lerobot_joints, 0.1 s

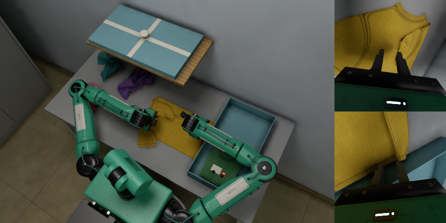R joints 106 31 -92 118 80 -98 1, 540 -111 50, 40 -18 -90, 90 -8 42, 30. L joints 103 46 -85 137 77 -94 1, 464 156 51, 49 1 -87, 87 1 49, 30. Torso joints 385. Base. Camera -96 -393 1452, 39 32 -86, 52 -85 -8
{"right_j1.pos": 105.5, "right_j2.pos": 31.4, "right_j3.pos": -91.9, "right_j4.pos": 117.9, "right_j5.pos": 79.9, "right_j6.pos": -98.4, "right_j7.pos": 1.4, "right_grip.pos": 27, "left_j1.pos": 102.9, "left_j2.pos": 45.7, "left_j3.pos": -85.5, "left_j4.pos": 137.5, "left_j5.pos": 76.8, "left_j6.pos": -94.3, "left_j7.pos": 1.2, "left_grip.pos": 27, "t1.pos": 384.8, "forward.pos": 0.0, "left.pos": 0.0, "turn_left.pos": 0.0}

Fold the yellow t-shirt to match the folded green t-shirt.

{"right_j1.pos": 105.9, "right_j2.pos": 32.7, "right_j3.pos": -90.3, "right_j4.pos": 118.4, "right_j5.pos": 85.7, "right_j6.pos": -97.7, "right_j7.pos": -0.2, "right_grip.pos": 27, "left_j1.pos": 103.6, "left_j2.pos": 45.6, "left_j3.pos": -83.9, "left_j4.pos": 136.4, "left_j5.pos": 83.8, "left_j6.pos": -95.2, "left_j7.pos": 0.5, "left_grip.pos": 29, "t1.pos": 385.1, "forward.pos": 0.0, "left.pos": 0.1, "turn_left.pos": 0.0}
